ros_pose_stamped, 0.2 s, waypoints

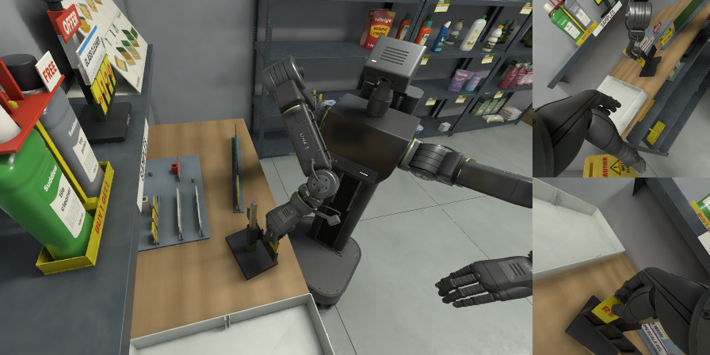R 538 -43 1014, 3 -15 -99, 92 -39 9, 0, tips 13 33 104, 20 45 106, 6 45 105, -8 36 47, -18 35 43. L 482 341 1147, 1 0 -100, -55 84 0, 81, tips 13 10 103, 18 -89 104, 3 -90 105, -11 -90 102, -24 -88 86. Base. Camera 885 118 1609, -61 -37 -70, -58 81 7
right_pose: {position: {x: 0.5377, y: -0.0435, z: 1.0141}, orientation: {x: 0.832, y: 0.549, z: -0.027, w: 0.070}}
right_gripper: {position: 0.0000}
right_thumb: {thumb_x: 0.0131, thumb_y: 0.0326, thumb_z: 0.1039}
right_index: {index_x: 0.0197, index_y: 0.0447, index_z: 0.1056}
right_middle: {middle_x: 0.0055, middle_y: 0.0446, middle_z: 0.1050}
right_ring: {ring_x: -0.0083, ring_y: 0.0363, ring_z: 0.0466}
right_little: {little_x: -0.0184, little_y: 0.0353, little_z: 0.0430}
left_pose: {position: {x: 0.4820, y: 0.3411, z: 1.1473}, orientation: {x: -0.284, y: 0.959, z: 0.001, w: 0.003}}
left_gripper: {position: 0.0806}
left_thumb: {thumb_x: 0.0127, thumb_y: 0.0104, thumb_z: 0.1033}
left_index: {index_x: 0.0177, index_y: -0.0890, index_z: 0.1043}
left_middle: {middle_x: 0.0033, middle_y: -0.0895, middle_z: 0.1052}
left_ring: {ring_x: -0.0105, ring_y: -0.0901, ring_z: 0.1021}
left_little: {little_x: -0.0236, little_y: -0.0879, little_z: 0.0857}
base: {forward: 0.0000, left: 0.0000, turn_left: 0.000}

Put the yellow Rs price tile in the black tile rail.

right_pose: {position: {x: 0.5330, y: -0.0493, z: 1.0022}, orientation: {x: 0.839, y: 0.542, z: 0.011, w: 0.041}}
right_thumb: {thumb_x: 0.0139, thumb_y: 0.0432, thumb_z: 0.1000}
right_index: {index_x: 0.0184, index_y: 0.0386, index_z: 0.1034}
right_middle: {middle_x: 0.0047, middle_y: 0.0397, middle_z: 0.1022}
right_ring: {ring_x: -0.0084, ring_y: 0.0356, ring_z: 0.0470}
right_little: {little_x: -0.0181, little_y: 0.0353, little_z: 0.0431}
left_pose: {position: {x: 0.4820, y: 0.3413, z: 1.1473}, orientation: {x: -0.284, y: 0.959, z: 0.001, w: 0.003}}
base: {forward: 0.0001, left: 0.0000, turn_left: 0.000}
